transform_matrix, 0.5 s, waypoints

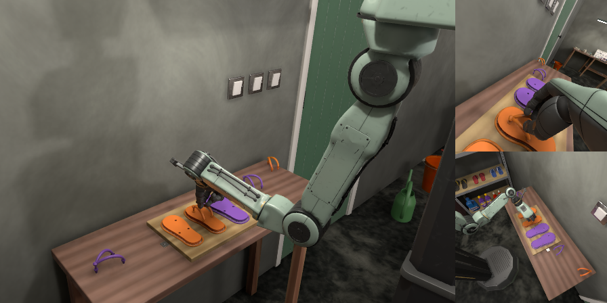R 598 -81 890, 26 0 -97, 0 -100 0, 9, tips 18 41 149, 30 70 150, 8 69 150, -13 48 80. Camera -122 769 1616, 54 -73 -43, -79 -62 5
matrix: 0.966 0.001 0.258 0.598 0.000 -1.000 0.003 -0.081 0.258 -0.003 -0.966 0.890; gripper: 0.009; thumb: 0.018 0.041 0.149; index: 0.030 0.070 0.150; middle: 0.008 0.069 0.150; ring: -0.013 0.048 0.080

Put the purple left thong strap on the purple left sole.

matrix: 0.967 0.001 0.255 0.597 0.000 -1.000 0.002 -0.081 0.255 -0.002 -0.967 0.892; gripper: 0.007; thumb: 0.019 0.042 0.149; index: 0.031 0.069 0.150
